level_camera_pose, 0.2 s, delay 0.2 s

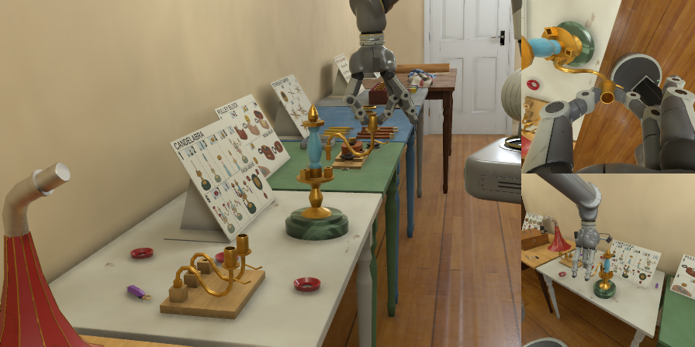R 266 263 1622, 1 100 1, 100 -1 0, 15, tips 0 -22 175, 30 101 174, 0 17 177, -30 94 176. Base. Camera 1374, -1 24 97, 100 5 0
R567566656501600501600499500015t500500500i500500500m500500500r500500500 B500500500

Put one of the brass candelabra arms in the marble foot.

R567569659501600502600499499001t500529486i500506495m500459476
